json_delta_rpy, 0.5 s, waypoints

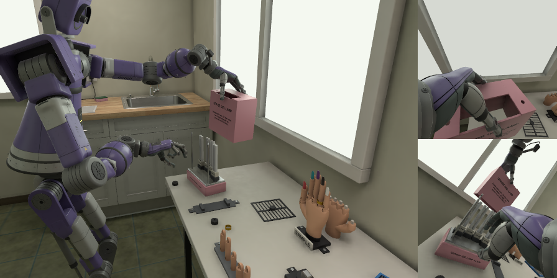R 400 15 137, 64 5 -76, 76 7 65, 48, tips 14 15 124, 24 78 125, 6 78 125, -10 40 66. L 640 46 392, 20 -46 -86, -92 -39 0, 96, tips 13 12 123, 22 -103 125, 3 -100 126, -13 -100 122. Base. Camera 348 -1075 607, 16 93 -33, 99 -16 0

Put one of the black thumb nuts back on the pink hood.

{"right": {"position": {"x": -0.4, "y": 0.0, "z": 0.1}, "thumb": {"thumb_x": 0.0, "thumb_y": -0.1, "thumb_z": 0.0}, "index": {"index_x": -0.1, "index_y": -0.8, "index_z": 0.0}, "middle": {"middle_x": 0.0, "middle_y": 0.1, "middle_z": -0.1}, "ring": {"ring_x": 0.0, "ring_y": 0.1, "ring_z": -0.5}}, "left": {"position": {"x": -119.6, "y": -18.7, "z": 27.0}, "rotation": {"roll": 0.0, "pitch": 0.4, "yaw": -4.3}, "grip": 0.87, "thumb": {"thumb_x": 2.0, "thumb_y": -36.0, "thumb_z": 4.0}, "index": {"index_x": -1.8, "index_y": 16.4, "index_z": 4.1}, "middle": {"middle_x": 1.2, "middle_y": 12.5, "middle_z": -0.1}, "ring": {"ring_x": 2.0, "ring_y": 7.0, "ring_z": 1.0}}, "base": {"forward": 0.0, "left": 0.1, "turn_left": 0.0}}
